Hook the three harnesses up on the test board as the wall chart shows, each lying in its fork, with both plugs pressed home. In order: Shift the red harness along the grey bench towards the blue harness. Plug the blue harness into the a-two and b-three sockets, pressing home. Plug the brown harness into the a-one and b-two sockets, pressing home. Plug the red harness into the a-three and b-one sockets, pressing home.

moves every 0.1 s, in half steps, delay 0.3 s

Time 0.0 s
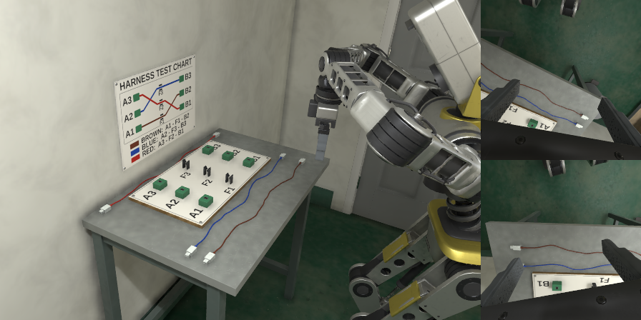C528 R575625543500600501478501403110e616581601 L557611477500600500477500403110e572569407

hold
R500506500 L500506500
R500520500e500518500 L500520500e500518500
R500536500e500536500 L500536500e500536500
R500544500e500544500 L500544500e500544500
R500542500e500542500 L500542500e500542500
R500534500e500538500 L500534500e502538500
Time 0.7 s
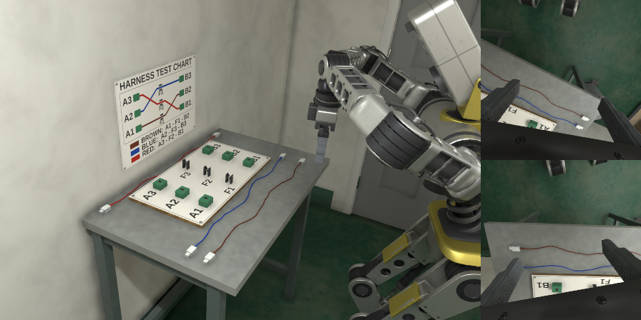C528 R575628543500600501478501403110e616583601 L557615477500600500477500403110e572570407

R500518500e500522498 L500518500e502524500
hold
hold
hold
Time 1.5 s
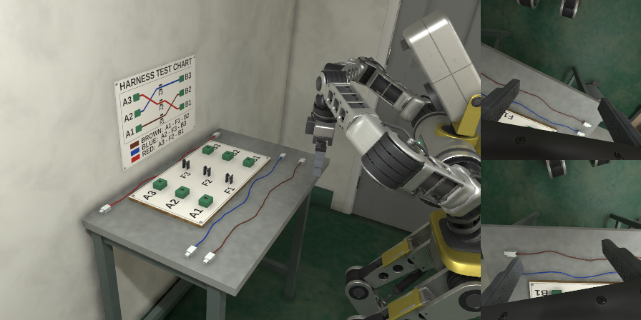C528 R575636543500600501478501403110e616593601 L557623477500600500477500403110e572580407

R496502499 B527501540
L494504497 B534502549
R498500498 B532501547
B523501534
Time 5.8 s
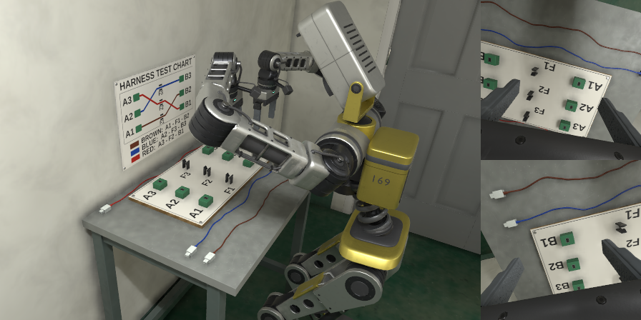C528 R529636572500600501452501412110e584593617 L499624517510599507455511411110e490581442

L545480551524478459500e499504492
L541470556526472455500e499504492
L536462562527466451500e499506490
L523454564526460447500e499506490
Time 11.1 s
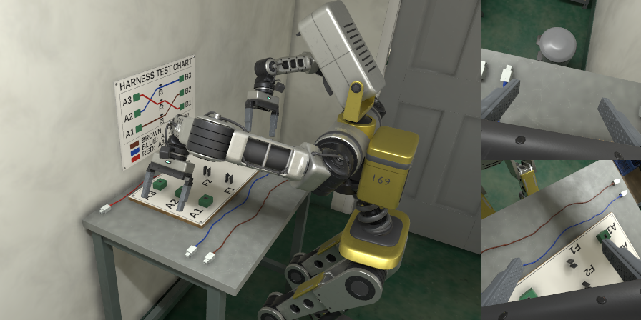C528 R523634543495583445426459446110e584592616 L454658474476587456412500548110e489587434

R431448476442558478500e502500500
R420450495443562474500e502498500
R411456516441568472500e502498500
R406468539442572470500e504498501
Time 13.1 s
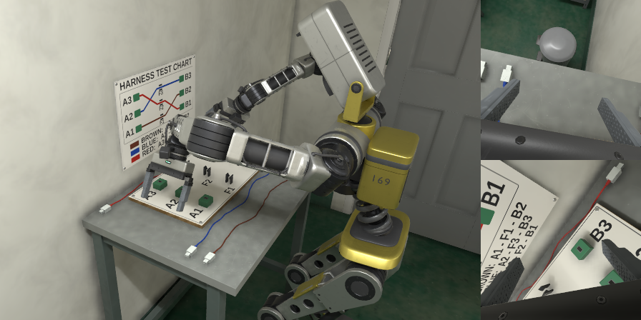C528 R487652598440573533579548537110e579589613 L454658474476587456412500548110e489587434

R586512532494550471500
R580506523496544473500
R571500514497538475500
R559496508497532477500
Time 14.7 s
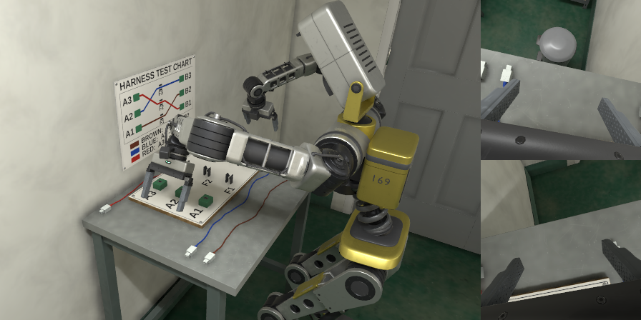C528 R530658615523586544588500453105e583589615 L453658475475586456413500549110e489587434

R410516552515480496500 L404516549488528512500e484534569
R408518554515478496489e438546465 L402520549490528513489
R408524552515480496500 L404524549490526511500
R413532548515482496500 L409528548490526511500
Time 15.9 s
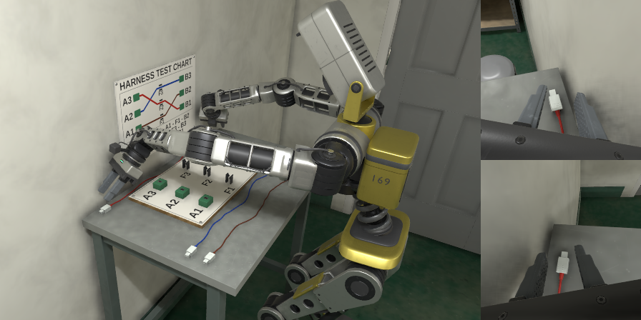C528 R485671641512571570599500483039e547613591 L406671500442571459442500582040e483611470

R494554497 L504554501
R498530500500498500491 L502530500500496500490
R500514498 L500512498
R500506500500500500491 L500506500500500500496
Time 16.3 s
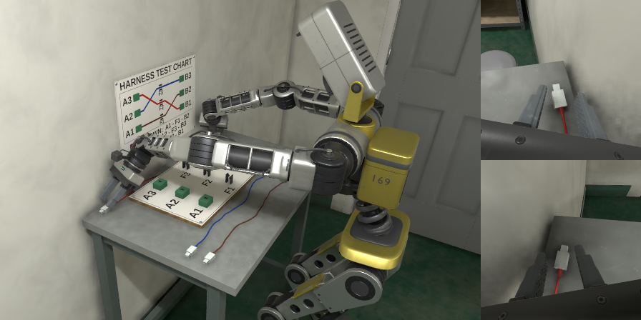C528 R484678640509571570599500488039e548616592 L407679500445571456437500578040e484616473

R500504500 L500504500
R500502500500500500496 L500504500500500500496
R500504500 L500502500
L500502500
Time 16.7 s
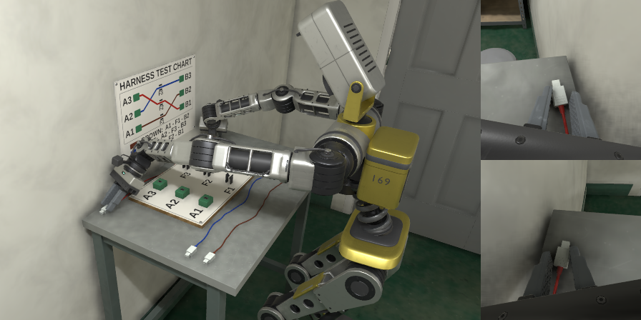C528 R484681640508571570599500489026e547619591 L407681499445571455437500578025e485619475

hold
R500500500500500500490 L500500500500500500490
R500500500500500500490 L500500500500500500490
R500500500500500500491 L500500500500500500491
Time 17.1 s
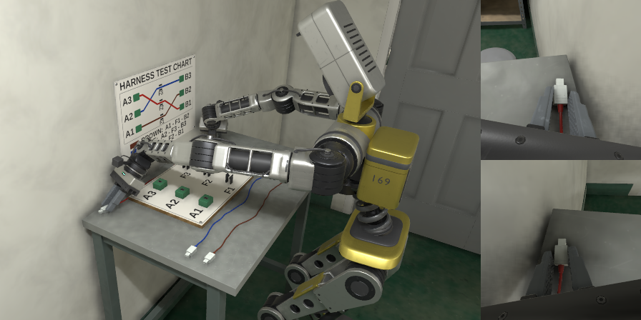C528 R484682640508571570599500489022e547620590 L407682499445571455437500577021e485619475

R500500500500500500491 L500500500500500500491
R500500500500500500492 L500500498500500500491
hold
hold
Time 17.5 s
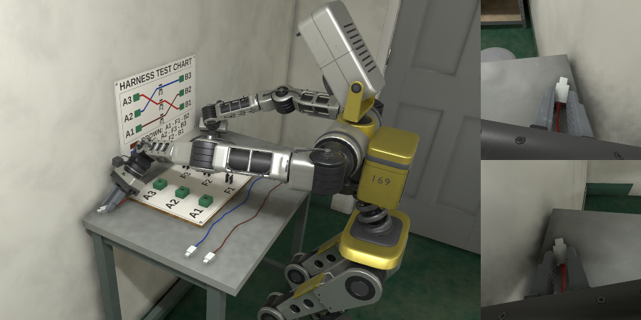C528 R484682640508571570599500489017e547620590 L407682500445571455437500577017e485619475

L498500500
hold
hold
hold
R500488500502500502500 L502488500502500502500
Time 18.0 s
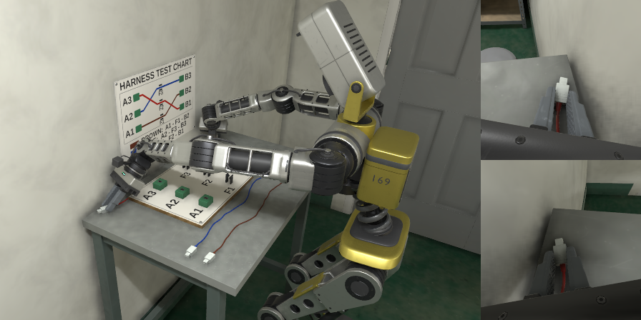C528 R484682640508571570599500489017e547620590 L407682499445571455437500577017e485619475

R502472498501502504500 L504472503504498503500
R505448497503506508500 L508448501505494505500
R507430493503510510500 L512430500507488507500
R518416488504514513500 L523416497511484510500e496438467
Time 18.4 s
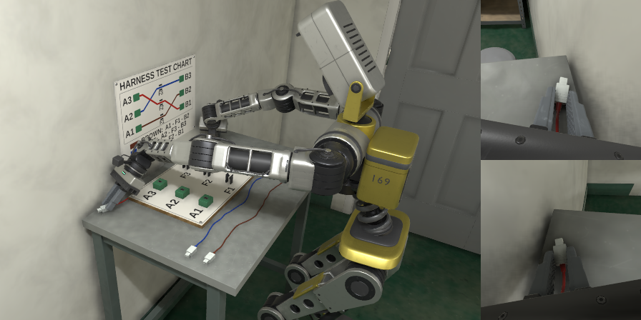C528 R484680640507570571599501489017e547619591 L407680500444571456437498577017e485619474

R531412482504518513500 L536412491511482510500e497432463
R550420475503522508500 L553420481505478505500
R565436469500522502500 L568436473502476498500
R578454460497522494500 L583454467497476494500
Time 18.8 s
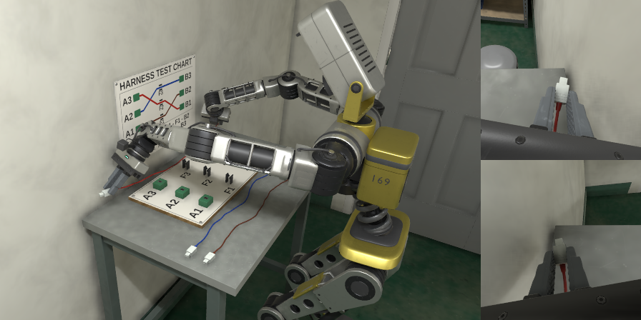C528 R487664638507569572598510481017e551608596 L411664499444570456430489571017e483608469

R587466454495524489500 L592466460493476489500
R585478453496522485500 L590478462491478489500e504476472
R575486458494516485500 L579486467491482489500e505478478
R553492469495512489500 L558492476493486489500
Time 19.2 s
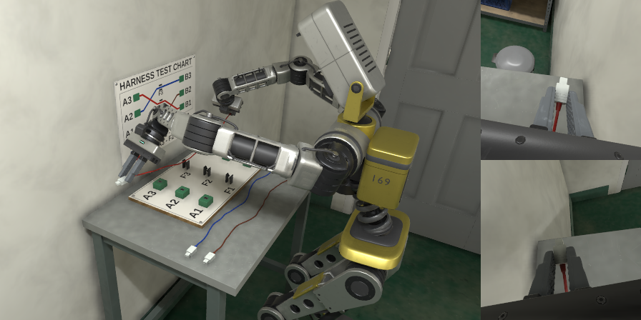C528 R502651630519569570593510465017e560596603 L427651493453571447419489558017e483597460

R535496481497508492500e508488501 L536496485495492491500
R517500490e501488496 L517500492497496495500
R505500497498502498500
hold
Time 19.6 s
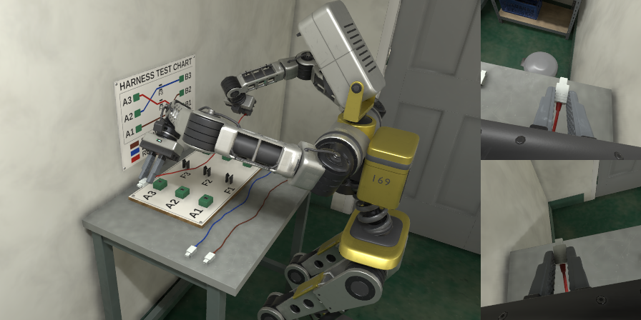C528 R516648622532569565589502455017e565592606 L442648486465571439412498548017e484592454

hold
hold
hold
hold
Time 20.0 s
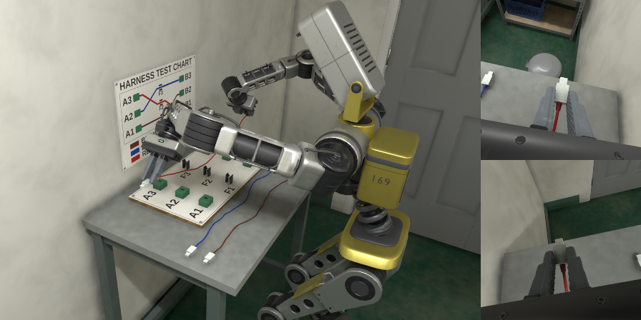C528 R517648621534569564589500454017e566591606 L443648486466571438412500547017e484592453

hold
hold
hold
R498502502 L500502502
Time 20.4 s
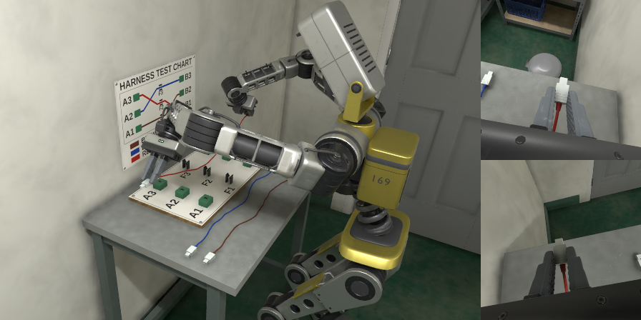C528 R517648621534569564589500454017e566591606 L443648486466571438412500547017e484592453

R498506502 L498506502
R498508502 L496508501
R498508502 L496510501
R498508502 L498508502
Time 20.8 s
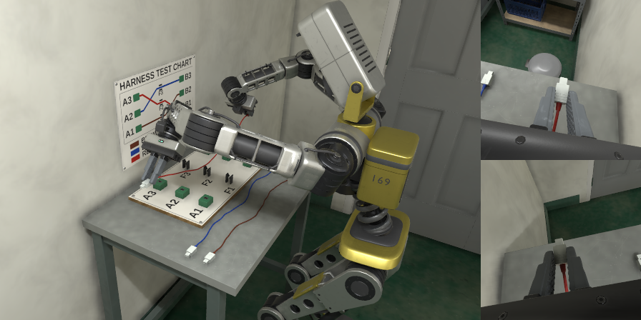C528 R517648622534569564589500454017e565591606 L443648486466571438412500547017e484592453

R498508502 L500508502
R501516506 L501516504
R505524511 L505526509
R506528513 L506528513
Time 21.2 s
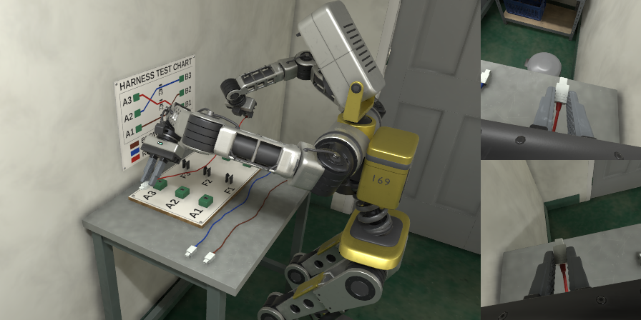C528 R516650622534569564589500454017e565592606 L442650486466571438412500547017e484593454

R506528513 L506526515
R507528511 L506526513
R505526509 L505526509
R503516505 L503516505
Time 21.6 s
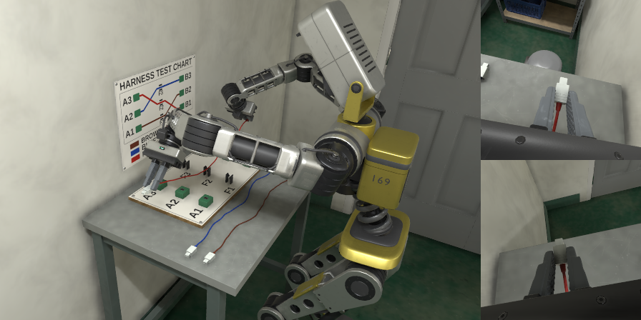C528 R517655624534569564589500454017e565595607 L443655488466571438412500547017e483596456

hold
hold
L500500500
R505498495500502500500 L494500503500502500500
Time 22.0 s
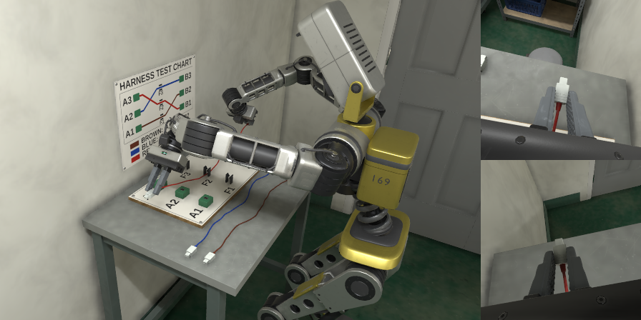C528 R518660626534569564589500454017e566597608 L444660490466571438412500547017e483599458

R529496468500516500500 L467496520500514500500
R555492439500528500500e506488501 L437494536500528500500
R569492425500534500500e505472495 L423492544500534500500
R569498427500534500500e503466490 L425498542502534500500
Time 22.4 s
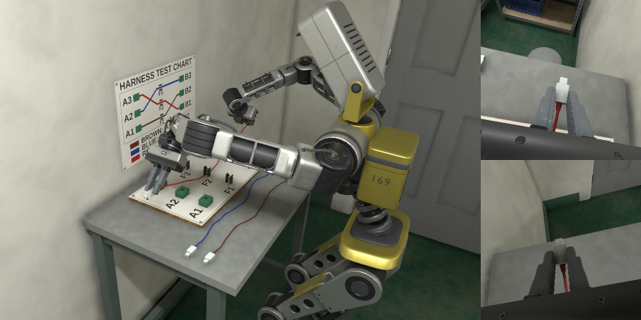C528 R520659624535569564588500452017e566597608 L443659491465571439413500549017e483599459

R556528447500528500500e499486494 L440528528502526500500
R540562471498520498500e492518501 L454562512500518502500
R523586491498510498500e485544504 L471586502500510502500
R512590504e487556506 L489592494
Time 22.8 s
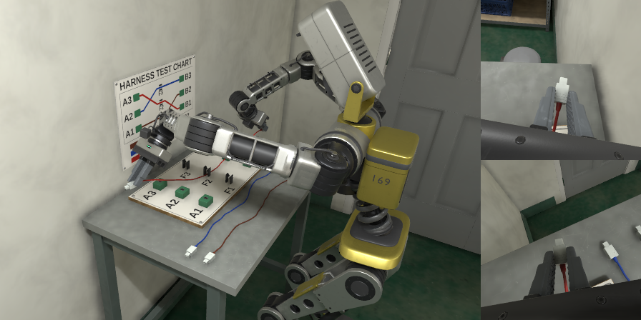C528 R532659611547569555576501435017e567592607 L429658499454571447425500566017e483600465

R505574507e491548505 L497576494
R501548504 L500548498
R500522500 L500522500
L500508500
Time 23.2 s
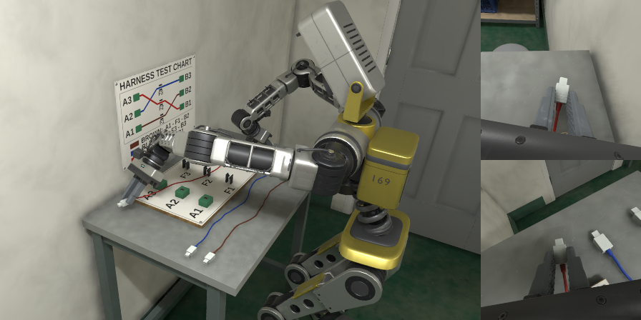C528 R538677608553569550569500428017e564600608 L422677500449571451430500572017e483610468

R500502500
hold
R500500500500500500519 L500500498500500500519
hold
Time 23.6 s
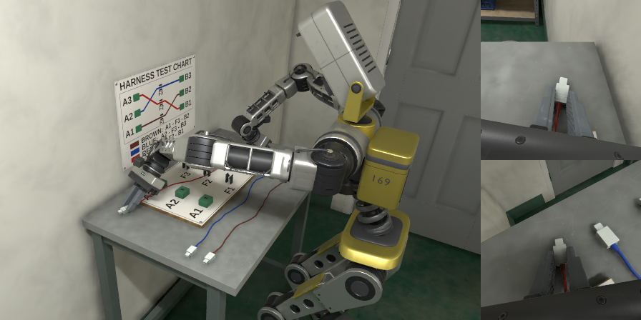C528 R538682608552569550570500428017e564604608 L422682500449571451431499572017e483614469

L500500500
hold
R500494500 L500496500
R500470500 L500470500
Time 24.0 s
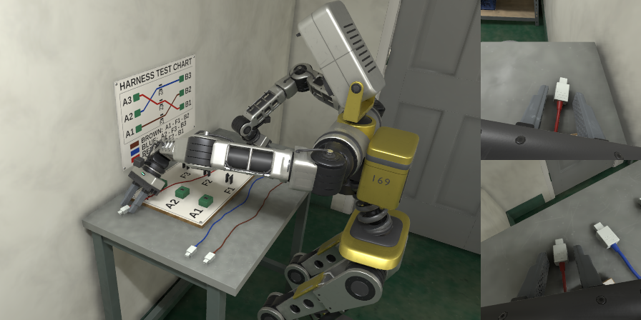C528 R538682608552569550570500428036e564604608 L422682499449571451431499572036e483614469

R500444500 L500442500
R500424500 L500422500e502450486
R500420500 L500420500
R500448500 L500448500
R500484500
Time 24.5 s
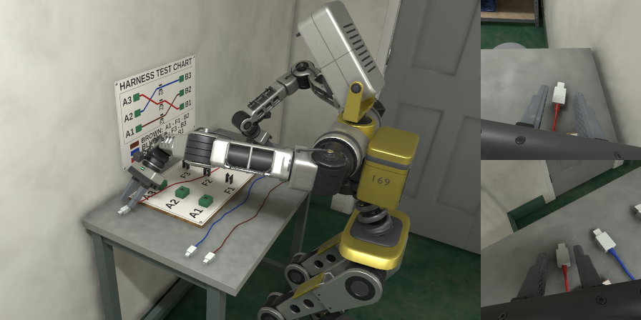C528 R538675608552569550570500428036e565601609 L422675500449571451431499572036e483610467

hold
hold
R509498493500494500500 L538498471500494500500
R520498487500488500500 L575498440500488500500
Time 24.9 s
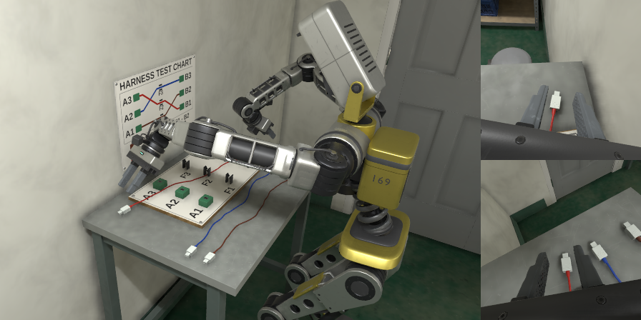C528 R538664608552569550570500428036e568595609 L422664500449571452431499572036e483603466

R525496483500486502500 L587496427500486500500e501472423
R524498485500486502500 L587498429500484500500e506474430
R524498485498486500500 L588498431500484498500
R524498485498486500500 L589500430498484498500
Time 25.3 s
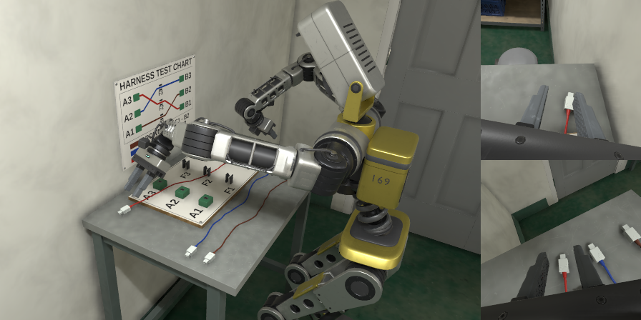C528 R540664607551569552572500430036e569594610 L428664495450571450429500570036e482601458

R522502485500486500500e510490503 L589502430498484500500
R522506485500486500500e506492501 L589506430500484500500
R523514483500488500500e502502502 L587516429500484500500
R522524485498488500500e501508504 L582524433498484500500
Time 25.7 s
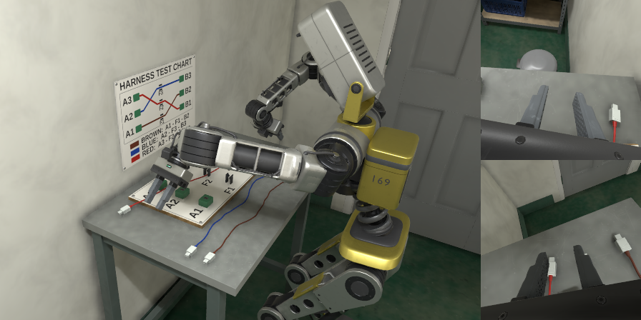C528 R545663603544570557579500439036e573593611 L447663480456571445422499562036e484597442

R520530489498488500500 L572528443498486498500
R516528490500492500500 L559530454500490498500
R509518493500496500500 L534520472500494500500
hold
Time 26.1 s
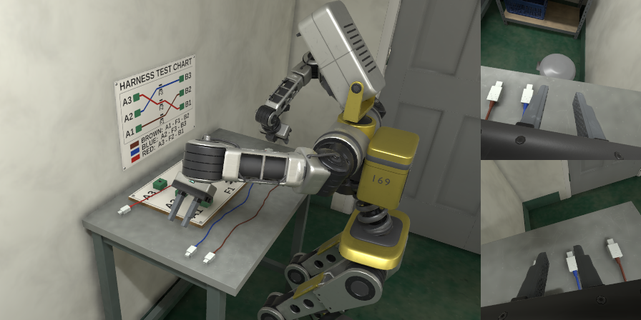C528 R550666600538570561585500447036e574592612 L466666464462571441415499553036e486599430

hold
hold
R498530500500498500500 L504530501
R498558500 L508558503
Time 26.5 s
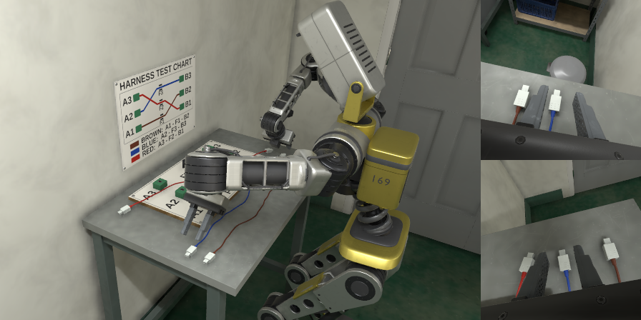C528 R553671598534570562588500452036e573594612 L476671456465571438412499548036e488601425

R498556500500498500500 L504554503
R498536500 L502536500
R500518500 L500518500
L500506500
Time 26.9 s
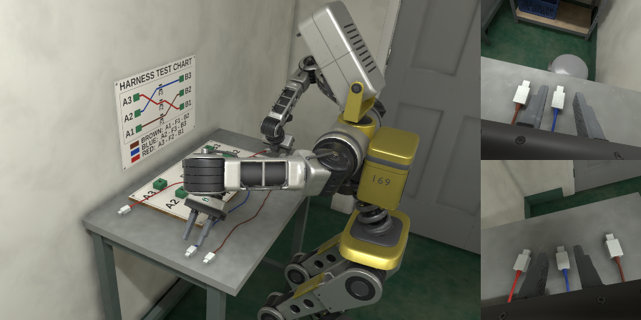C528 R553677598534570563588500453036e571598612 L477677456466571438412499548036e486605427

R500500500
R500498498500500500464 L500500500500498500464
hold
R500500500 L500500500
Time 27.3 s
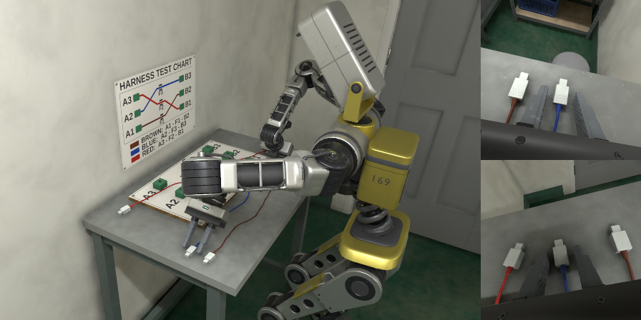C528 R552682598533570563588500453036e569602611 L477682456466571438412499548036e485607429

hold
hold
hold
R498488502 L498488502e500488498
R494472503500500502500 L497472506e502480498
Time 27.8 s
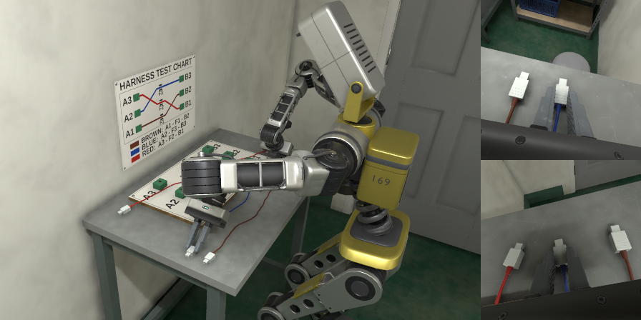C528 R552682598533570563588500453017e569602611 L477682456466571438412499547017e485607429

R489450507501500504500 L492450513502502502500e505472493
R482432512503500505500 L485432518503502506500e509468495
R471418518505500507500 L474418525503500508500
R462414525505500509500e525450495 L463414531503500508500
